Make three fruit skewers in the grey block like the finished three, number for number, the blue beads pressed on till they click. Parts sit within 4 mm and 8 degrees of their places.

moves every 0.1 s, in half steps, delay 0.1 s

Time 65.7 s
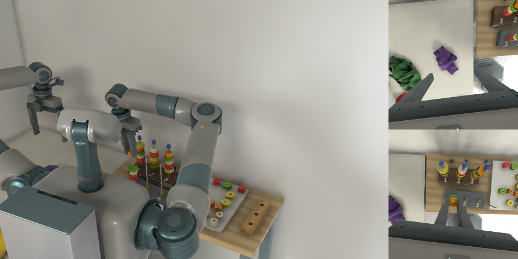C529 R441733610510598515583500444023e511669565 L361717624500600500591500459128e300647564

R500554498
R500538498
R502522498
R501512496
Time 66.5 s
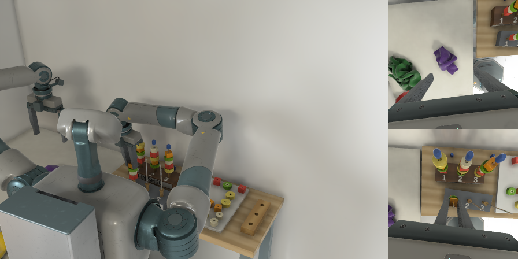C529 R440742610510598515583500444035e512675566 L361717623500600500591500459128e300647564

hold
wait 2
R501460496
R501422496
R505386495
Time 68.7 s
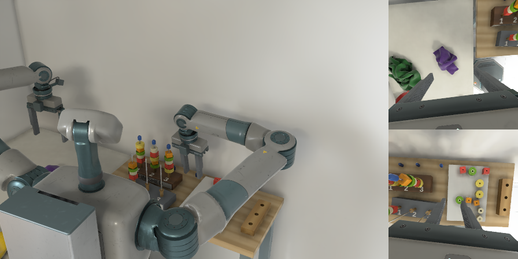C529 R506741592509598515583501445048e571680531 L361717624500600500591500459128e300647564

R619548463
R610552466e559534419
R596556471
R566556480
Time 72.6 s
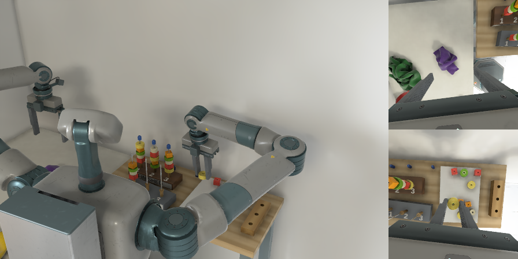C529 R505737592510598514583500444036e568676534 L361717624500600500591500459128e300647564

R376452534
R376454534
R376454534
R376454534
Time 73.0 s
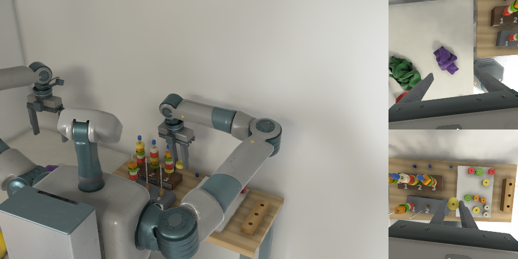C529 R483729599510598514583500444036e551669547 L361717624500600500591500459128e300647564

R378452534
R376452532
R376454534
R378456534
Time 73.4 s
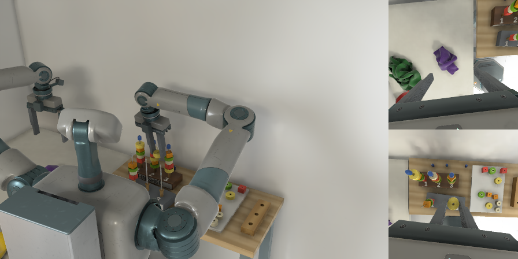C529 R459721606510598514583500444036e531664557 L361717624500600500591500459128e300647564

R384470533
R393488529
R424514519
R457530510
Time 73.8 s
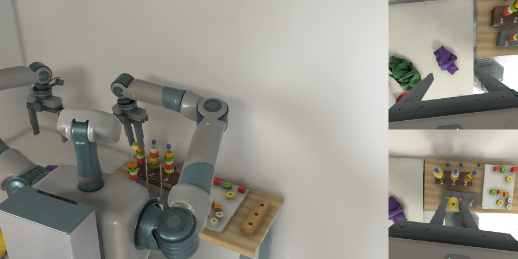C529 R443719610510598514583499444036e512662562 L360717624500600500591500459128e300647564

R486528502
hold
hold
hold
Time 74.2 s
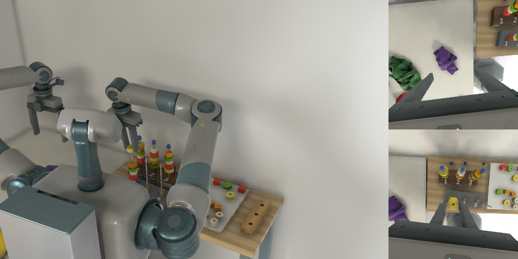C529 R441723611510598515583500444036e511664563 L361717624500600500591500459128e300646564

R499498496500498500500
hold
hold
R502514498
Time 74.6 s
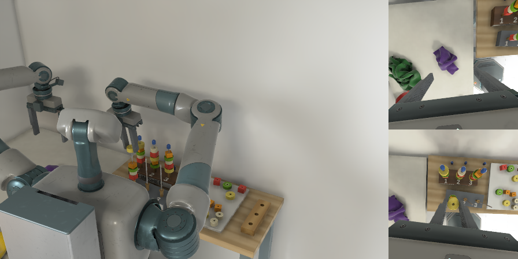C529 R441723611510598515584500445036e511664563 L361717624500600500591500459128e300647564

R502530498
R502552498
R502562498
R502556498
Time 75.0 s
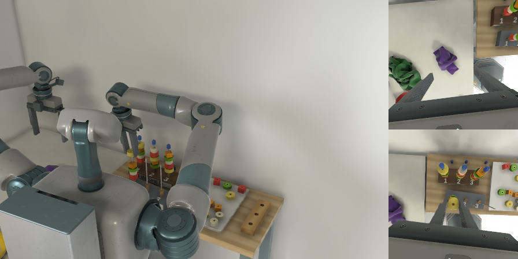C529 R441730611510598515584500445036e511668565 L361717624500600500591500459128e300647564

R499544496
R499526496
R499514496
R502506498
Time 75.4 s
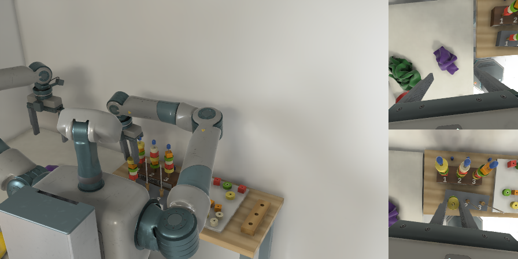C529 R441737611510598515584500445036e512672565 L361717623500600500591500459128e300647564

R502502498500500500512
hold
hold
hold
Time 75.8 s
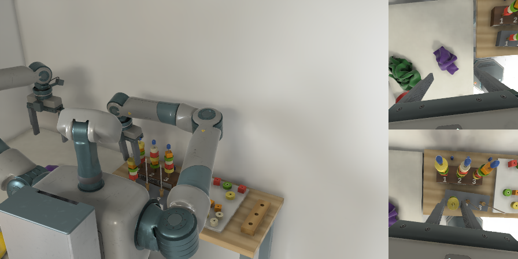C529 R441737611510598514584500445048e512672565 L361717624500600500591500459128e300647564

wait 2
R504458497502496500500
R512420498506488499500
R534390498510480500500
R560392497512472500500
R595428497512470500500
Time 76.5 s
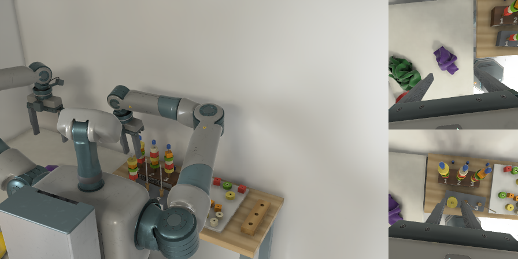C529 R445722611508598520589502454048e517664562 L360717623500600500591500459128e300647564

R620470499512468498500
R630512499512468498500
R632536499512468498500e627536449
R628550498512468498500
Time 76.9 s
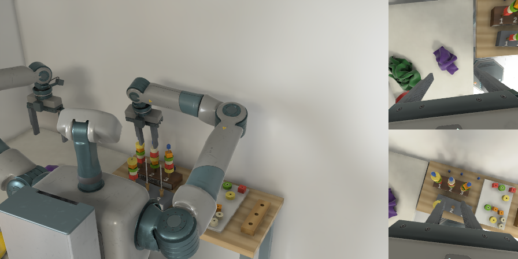C529 R464720612505596527595504470048e539665554 L361717624500600500591500459128e300647564

R628552498512470498500
R628554498512470498500
R628554500512470498500
R628556500512468498500
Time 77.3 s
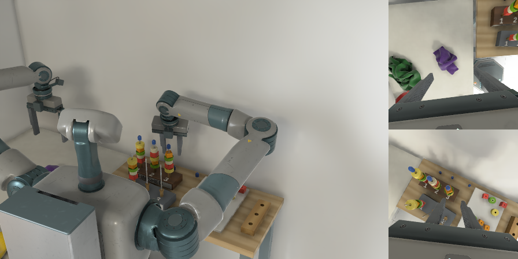C529 R488730612499593536599505490048e560675542 L361717623500600500591500459128e300647564

R628554500514468498500
R626554498514468498500
R626554498514468498500
R626554498512470498500
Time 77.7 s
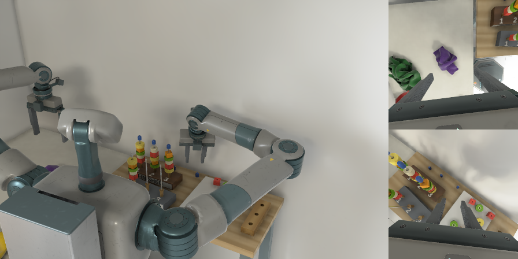C529 R507739612493591541600504508048e577686526 L361717623500600500591500459128e300647564

R626554500512470498500
R620558499514470498500e551548412
R606562500512472498500
R573560497510480498500
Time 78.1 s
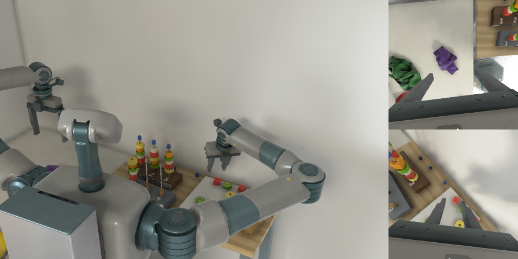C529 R530750612485587546596501528048e586695510 L361717623500600500591500459128e300647564

R540554497
R514534498
hold
hold
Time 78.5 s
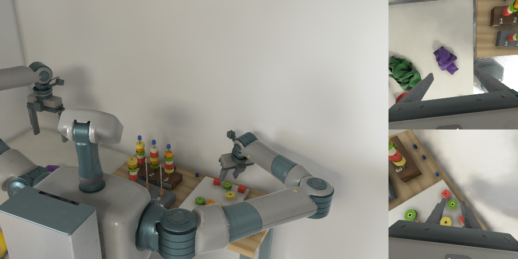C529 R535757612483586547595500533048e588699506 L361717623500600500591500459128e300647564

R500500498
hold
hold
R500498498
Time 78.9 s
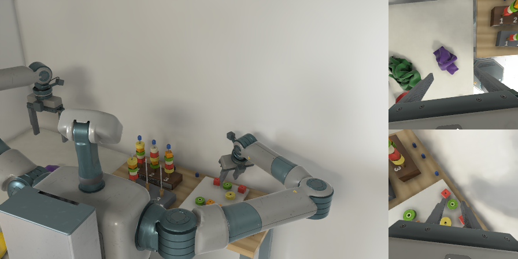C529 R535758612484586548595500532048e588699506 L361717624500600500591500459128e300647564

R500508498
R500526498
R500540498
R500542498
R500530498
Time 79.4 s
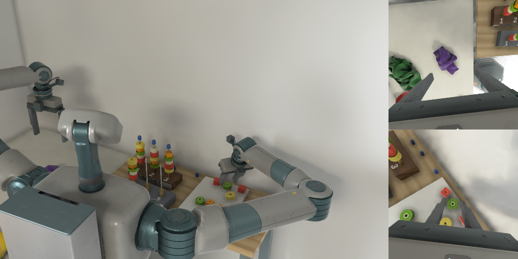C529 R535764613484586547595500532048e588702506 L361717624500600500591500459128e300647564

R502520498
R502510498
hold
R500502498
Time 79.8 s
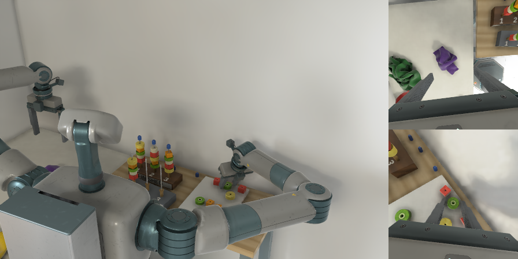C529 R535766613484586548595500532048e588704506 L361717623500600500591500459128e300647564

R500500498500500500486
hold
hold
hold
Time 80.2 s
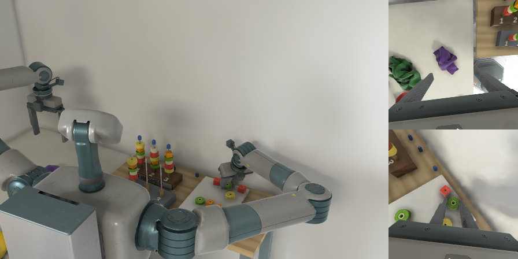C529 R535766613484586547595500532036e588704506 L361717623500600500591500459128e300647564

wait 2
R495460497500506500500
R487424496500512500500
R464394492500520500500
R437396489500524500500
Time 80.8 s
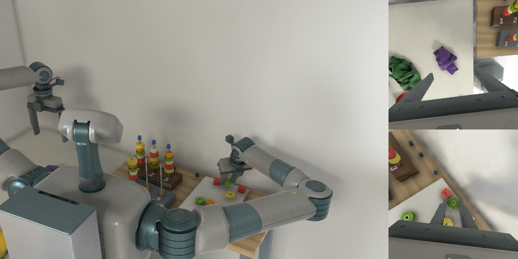C529 R533757612486586548596500527036e588699507 L361717623500600500591500459128e300647564

R412408485500528500500e470440558
R396424484500530500500e458446574
R387436481500530500500e450446582
R383440482500530500500e441452590
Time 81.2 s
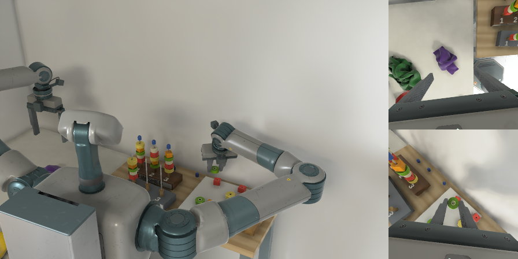C529 R517742610495586550600500510036e582690518 L361717624500600500591500459128e300647564

R383442480500530500500
R383442480500530500500
R383440480500530500500
R381442480500530502500
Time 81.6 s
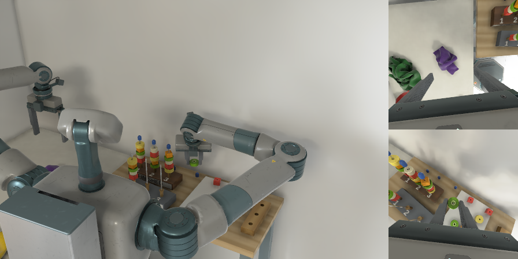C529 R494732607506586550599499489036e568680534 L361717624500600500591500459128e300647564

R383440482500532502500
R383442482500532502500
R383440482500530500500
R383444480500530500500e367432564
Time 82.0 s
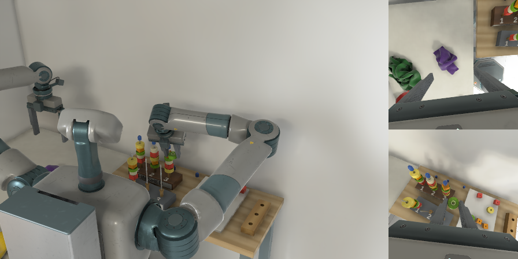C529 R476723604514586548596500473036e548670549 L361717624500600500591500459128e300647564

R387458479500528500500e366416546
R395478480500526500500e374430536
R426504485500520502500e409464526
R460526491
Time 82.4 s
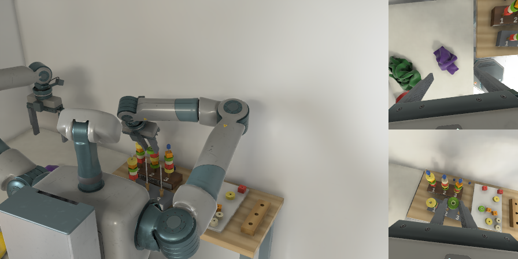C529 R456719601522586545590500457036e527658556 L360717623500600500591500459128e300647564

R487526496
hold
R502502498500500500500
hold
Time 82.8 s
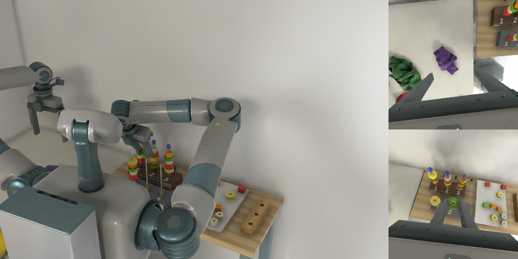C529 R456722602522587545590500456036e525659558 L361717624500600500591500459128e300647564

hold
R499514496
R499532496
R499558496
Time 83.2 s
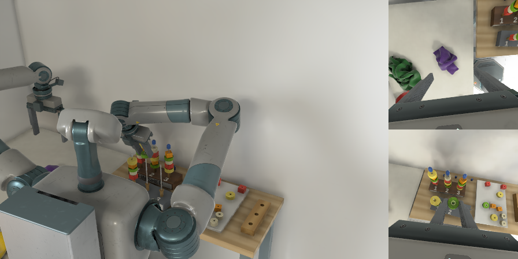C529 R455724601522587545590500456036e525660558 L361717623500600500591500459128e300647564

R500574498
R502594498
R502604498
R501602496
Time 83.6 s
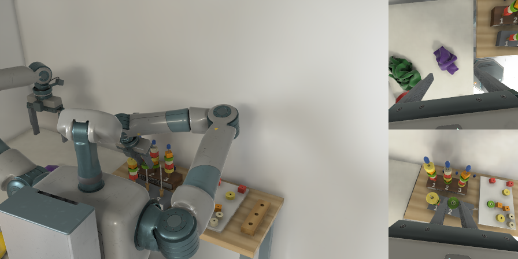C529 R455739602522587545590500456036e524669561 L361717624500600500591500459128e300647564

R501590496
R499566496
R499546496
R499526496
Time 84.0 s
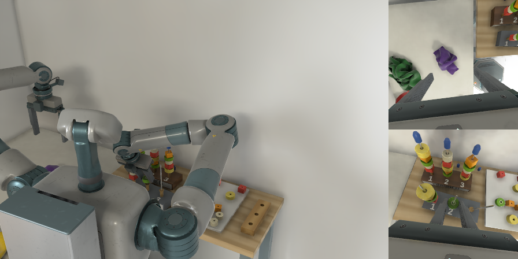C529 R455753601522587545590500456036e524678563 L361717624500600500591500459128e300647564

R502514498
R502506498
R502502498500500500513
hold
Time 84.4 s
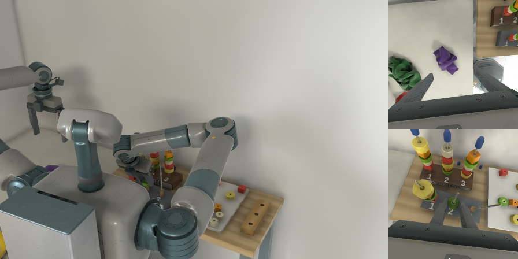C529 R455754601522587545590500456049e524679564 L361717624500600500591500459128e300647564

hold
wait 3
R502462498498508502500
R502424498499516504500
R502388498497526507500
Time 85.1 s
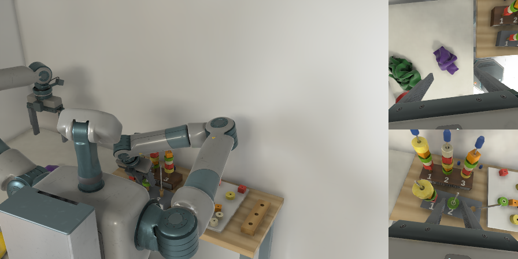C529 R456750601523587544588500453049e523677563 L361717624500600500591500459128e300647564

R501374496495534509500
R511370492496540511500e488400476
R524374488496544511500e496396468
R553396478496544511500e523400455
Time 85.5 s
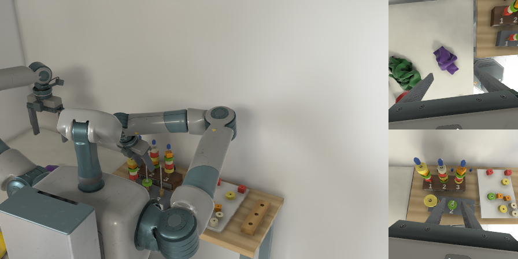C529 R456731601526589537578503437049e522661559 L361717624500600500591500459128e300647564

R582424467494544511500e551420446
R605462461494542511500e578452446
R618492455496542511500
R622516454496542511500
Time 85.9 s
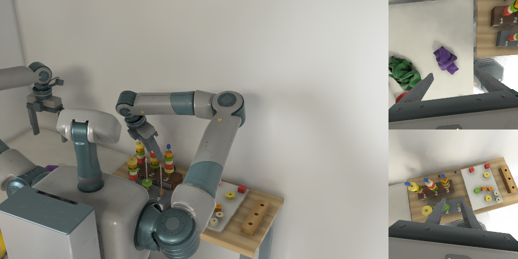C529 R470719596528592527559506419049e534651550 L361717623500600500591500459128e300647564

R622524454494544509487
R622528452494544509500
R622528452494544509500
R622532452494542511500
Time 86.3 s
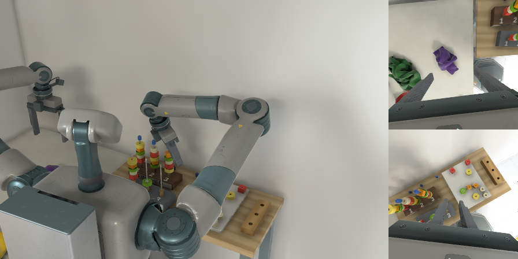C529 R491723589528594517536506407036e552655541 L361717624500600500591500459128e300647564

R620536452494542511500e593532431
R612548456494542511500e586540434
R604562459495544509500
R589582466495544509500
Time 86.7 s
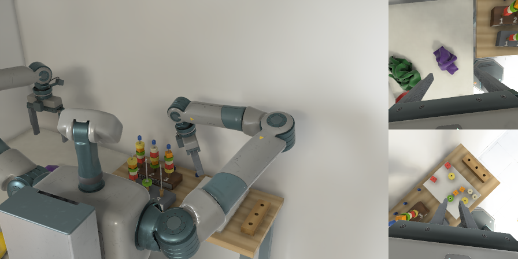C529 R511730581524597507511504401036e568662529 L361717623500600500591500459128e300647564

R574598471495542509500
R551608479494540511500
R534608484495536509500
R519590491497526507500
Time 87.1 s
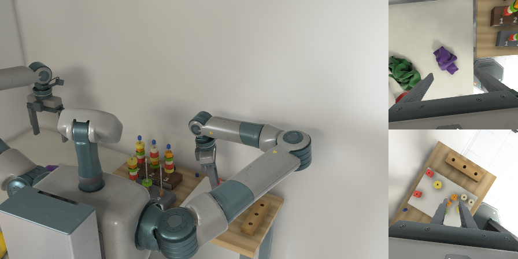C529 R523747577519598498485501401036e576675524 L361717623500600500591500459128e300647564

R509566494e505538503
R502536498
R500516498
hold
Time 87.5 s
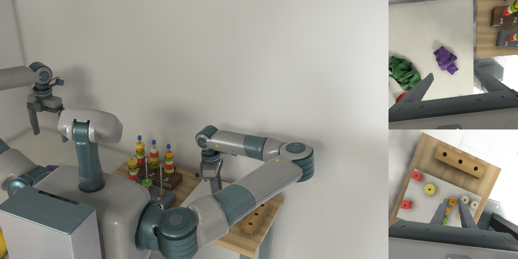C529 R525758576517598496477500403036e577680524 L361717624500600500591500459128e300647564

hold
hold
R502498498500500500495
R500502498
R498508498500498500500
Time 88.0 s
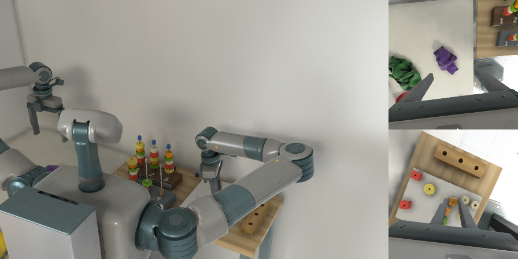C529 R525759576517598496477500403031e577680524 L361717624500600500591500459128e300647564

R498512498
R500512498
R500512498
R502512498
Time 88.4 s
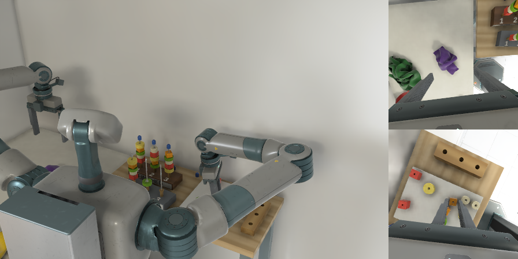C529 R524761576517598496478500402031e577681525 L361717624500600500591500459128e300647564

R502512498
R502508498
R500506498
R500506498
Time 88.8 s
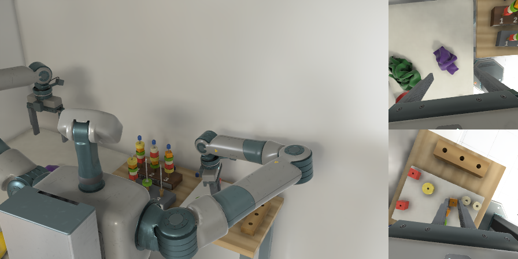C529 R524763576517598496478500402031e577682525 L361717624500600500591500459128e300647564

R500506498
R502506498
R502506498
R502506498
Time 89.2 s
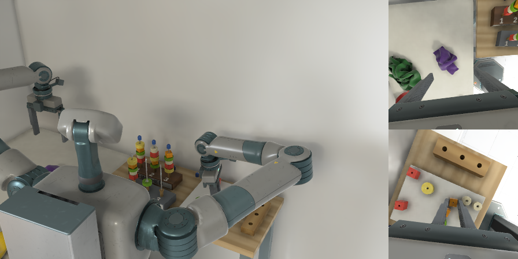C529 R524764576517598496478500402031e577683525 L361717624500600500591500459128e300647564

R502504498
R502504498
R502504498
R500506498
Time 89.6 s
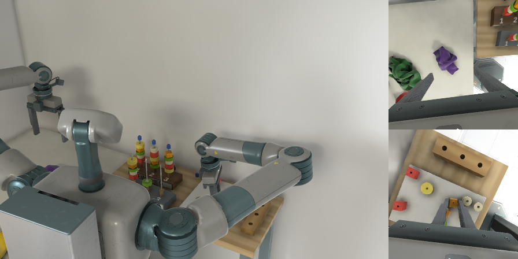C529 R524765576517598496478500402031e577684525 L361717624500600500591500459128e300647564

R500508498
R500510498
R501510496
hold
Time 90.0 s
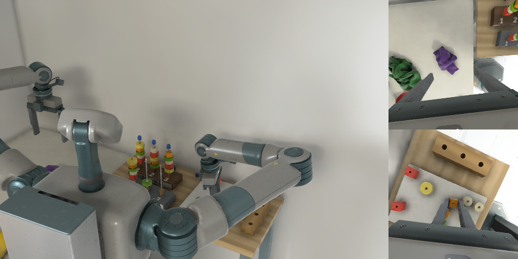C529 R524767576517598496478500402031e577685525 L361717624500600500591500459128e300647564

hold
hold
R500498498500500500491
hold
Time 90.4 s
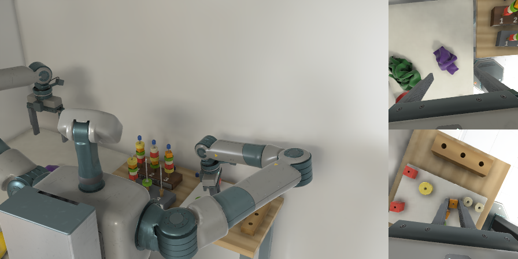C529 R524767576517598496478500402026e577685525 L361717624500600500591500459128e300647564

hold
hold
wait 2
R498462498502492500500
R494424501502482500500
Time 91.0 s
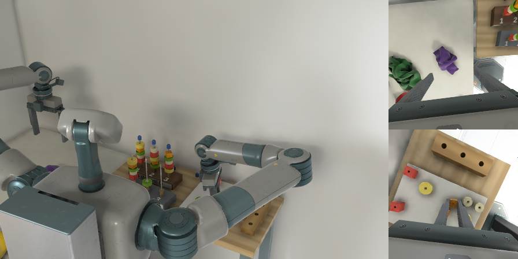C529 R524767576517598496478500402024e577684525 L361717624500600500591500459128e300647564

R483392505500470500500e491434497
R469382510500460500500
R450388517500454500500
R433396522500454500500
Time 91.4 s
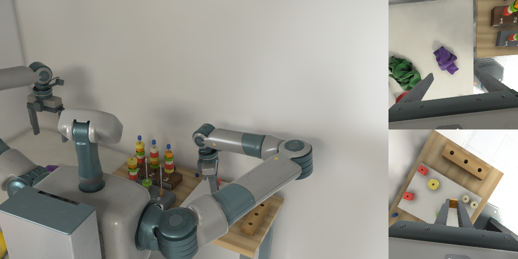C529 R520750578518598500496500400024e574673526 L361717623500600500591500459128e300647564

R418414529500454500500
R406426531500454500500
R396440535500454500500e428462562
R391448538500454500500e422468565
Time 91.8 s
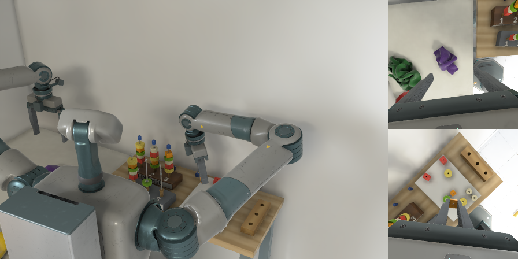C529 R506735583517598504524500403024e564665534 L361717624500600500591500459128e300647564

R389452538500454500500e418470563
R387454538500452502500e417476559
R389454538500452502500
R389454536500452502500
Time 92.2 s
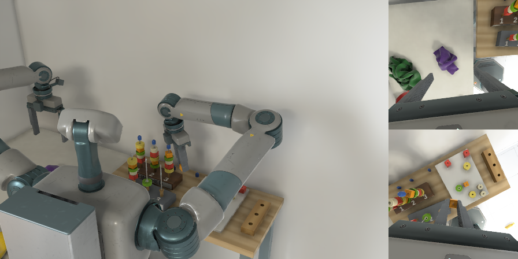C529 R487727590515598509550500413024e550660545 L361717624500600500591500459128e300647564

R389452536500454500500
R389456536502454500500
R393468537502456500500
R400486534502458502500
